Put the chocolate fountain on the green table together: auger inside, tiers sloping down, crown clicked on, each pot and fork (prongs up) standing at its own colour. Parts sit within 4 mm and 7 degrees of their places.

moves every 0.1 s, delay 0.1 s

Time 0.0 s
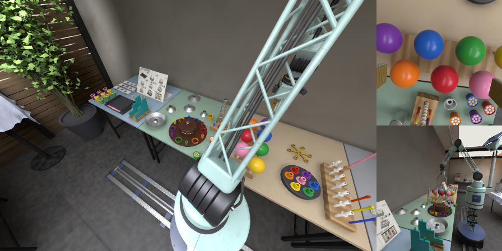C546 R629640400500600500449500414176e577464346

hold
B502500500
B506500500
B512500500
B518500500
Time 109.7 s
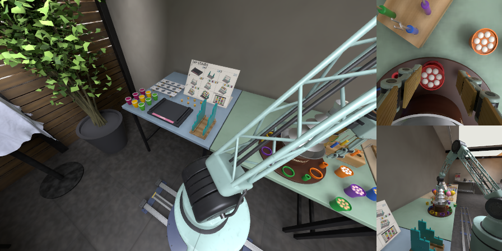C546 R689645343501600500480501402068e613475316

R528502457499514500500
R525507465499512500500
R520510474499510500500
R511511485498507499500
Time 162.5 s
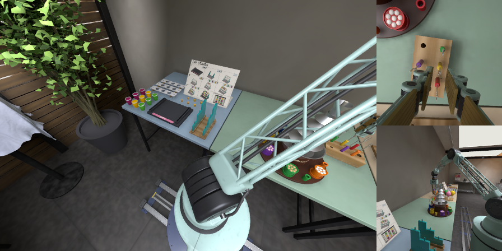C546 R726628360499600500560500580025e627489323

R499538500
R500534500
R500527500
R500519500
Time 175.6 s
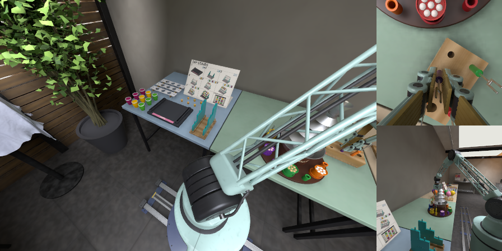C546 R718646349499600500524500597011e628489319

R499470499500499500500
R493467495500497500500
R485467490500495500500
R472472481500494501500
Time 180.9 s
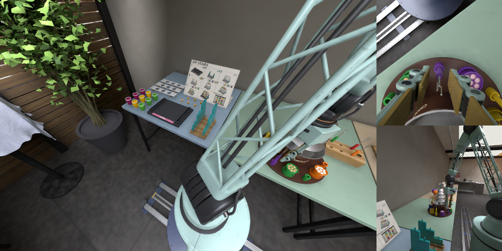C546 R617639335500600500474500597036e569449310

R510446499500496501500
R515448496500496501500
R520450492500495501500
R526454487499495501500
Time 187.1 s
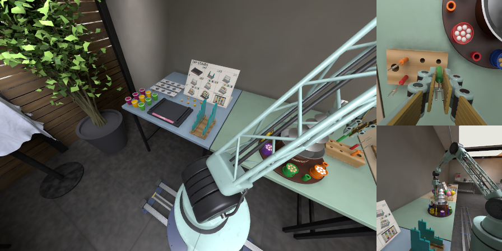C546 R708626356501600500424501565011e616479321

R462492457499493502500
R461495457499493502500
R461497458498494502500
R459499458498494502500
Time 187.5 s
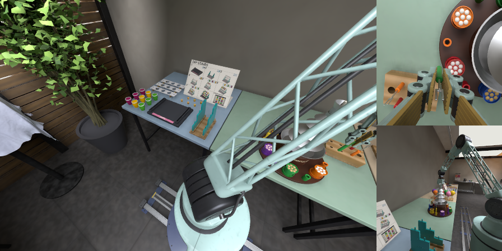C546 R690622336502600501417501556011e600464308

R458501460498493502500
R456502463499493502500
R453504468498493502500
R450507473498493502500
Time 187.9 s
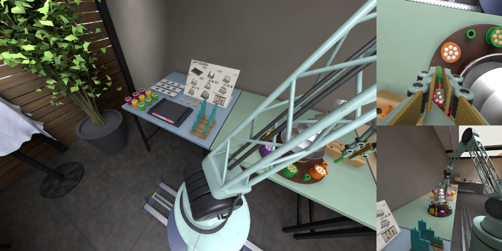C546 R674623322501600501413501549011e591458301

R450513480498493502500
R452517485499493502500
R462521492499494502500
R472522496499495502500
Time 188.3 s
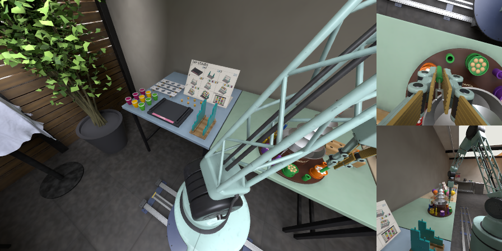C546 R654628314501600501408501540011e581452297

R486519499499497502500
R494513499499498501500
R499507500500499501500
hold
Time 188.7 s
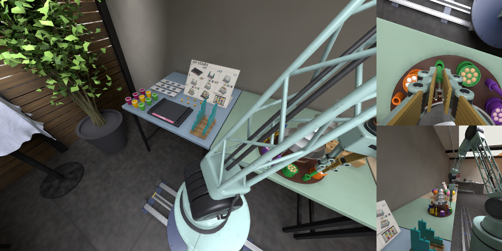C546 R648635313500600499407500536011e583453298

hold
hold
R500504500
R500509500
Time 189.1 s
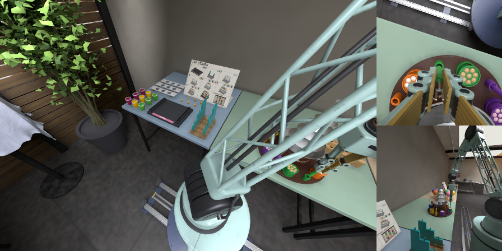C546 R648636314500600500407500536011e584454298

R501511500
R500511500
R500515500
R500519500
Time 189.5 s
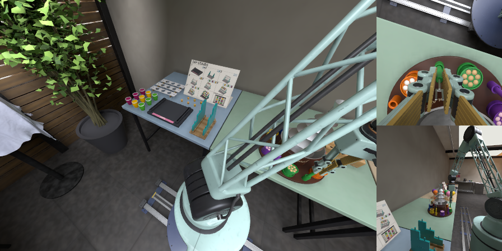C546 R649641314500600500407500536011e589456300

R500516500
R500510500
R500504500
hold
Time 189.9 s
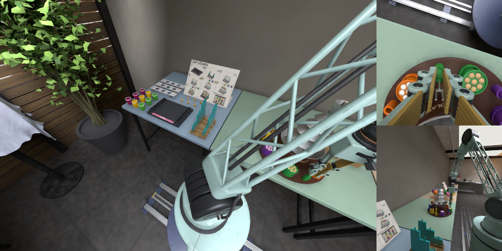C546 R648646313500600500407500536011e593459301

hold
R500500500500500500525
hold
hold
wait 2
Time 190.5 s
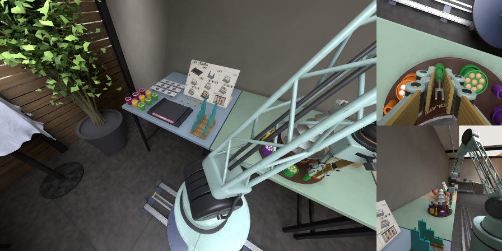C546 R648646314500600500407500536030e593459301

hold
hold
hold
R500492500
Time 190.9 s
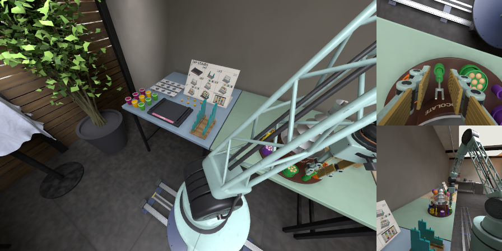C546 R648646314500600500407500536036e593459301

R500482500
R500466501500499500500
R501455502500497500500
R502447504500496500500
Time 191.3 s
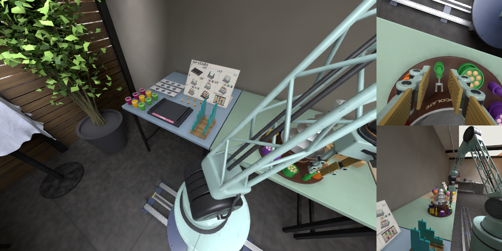C546 R648639314500600500406500535036e586455299

R506448507500496500500
R514455509500496501500
R525464510500495501497
R539476511500495501500
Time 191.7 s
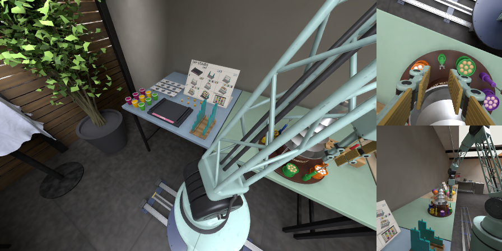C546 R653616317501600500404501529036e571448296

R549485513500495501493
R554493516500495501500
R555497518500494500495
R555501519500494499500
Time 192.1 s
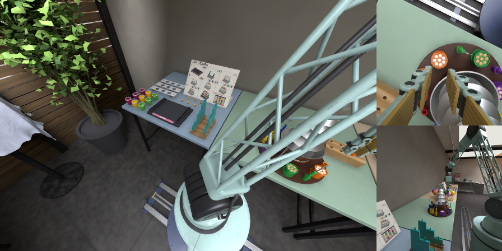C546 R669610321499600500403499523029e580452299

R555503520500495498500
R555505520501495498500
R554506520501495498500
R555508520501495498500
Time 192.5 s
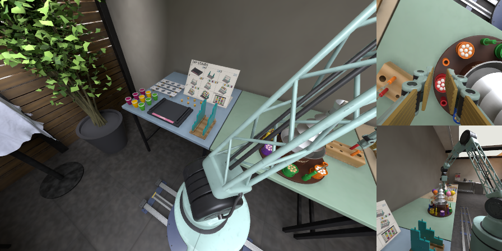C546 R692610329498600499401498515024e597462304

R554509521501495498500
R552511520501495498500
R549513519501495498500
R540515517501495497500
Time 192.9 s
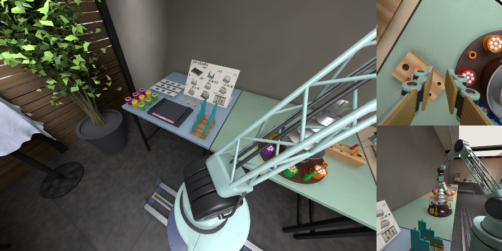C546 R714613337498600499400498508024e614474310

R530517513501496497500
R517516507
R508514503501499498500
R502507501501499498500
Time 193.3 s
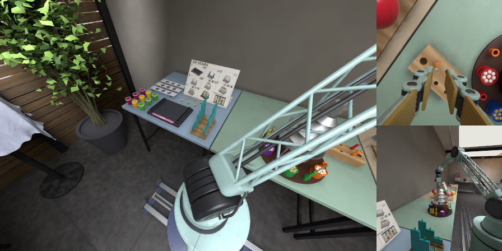C546 R726619342498600499400498502024e625484313

hold
hold
hold
R500507500
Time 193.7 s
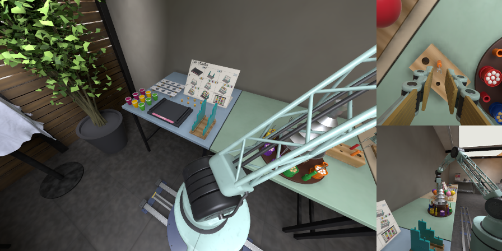C546 R727620343500600500400500501024e625484313

R500515500
R500527500
R500535500
R500539500
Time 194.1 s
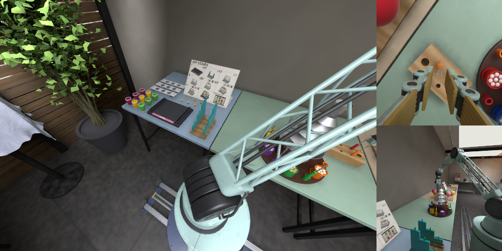C546 R727628343500600500400500501024e628488314

R500539500
R500534500
R500528500
R500518500
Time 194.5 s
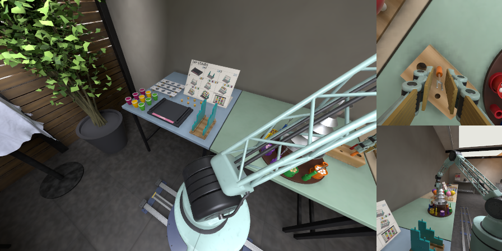C546 R727642343500600500400500501024e633493316

R500511500
hold
hold
R500500500
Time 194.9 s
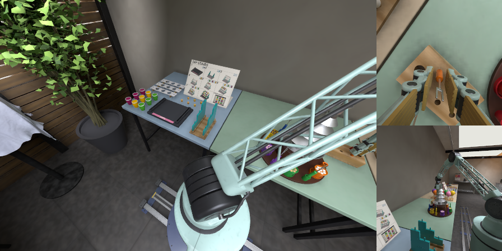C546 R727648343500600500400500501024e634495316

R500500500500500500476
hold
hold
hold
